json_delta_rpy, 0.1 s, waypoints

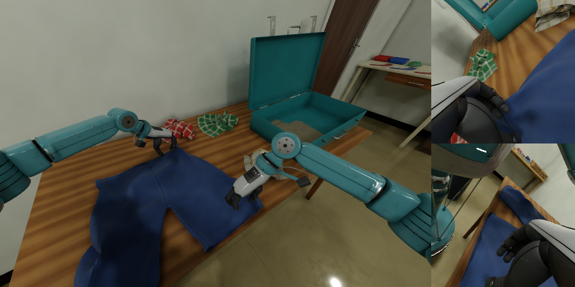R 451 -37 62, 0 0 -100, -48 88 0, 36, tips 15 21 124, 21 73 125, 4 72 125. L 635 288 67, 0 0 -100, -83 56 0, 35, tips 15 -22 124, 21 -72 126, 4 -73 125. Base. Head 9 40. Camera 195 13 510, 76 11 -64, 15 -99 0

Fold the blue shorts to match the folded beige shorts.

{"right": {"position": {"x": 0.3, "y": -0.2, "z": -7.9}, "rotation": {"roll": 0.0, "pitch": 0.0, "yaw": -0.1}, "grip": 0.38, "thumb": {"thumb_x": 0.1, "thumb_y": -0.5, "thumb_z": 0.0}, "index": {"index_x": 0.0, "index_y": 0.1, "index_z": 0.0}, "middle": {"middle_x": 0.0, "middle_y": 0.2, "middle_z": 0.0}}, "left": {"position": {"x": 0.0, "y": -0.1, "z": -7.9}, "rotation": {"roll": 0.4, "pitch": -0.4, "yaw": -0.1}, "thumb": {"thumb_x": 0.0, "thumb_y": 0.9, "thumb_z": -0.2}, "index": {"index_x": 0.0, "index_y": -0.2, "index_z": 0.0}, "middle": {"middle_x": 0.0, "middle_y": 0.1, "middle_z": 0.6}}, "head": {"pan": -0.6, "tilt": 0.3}}
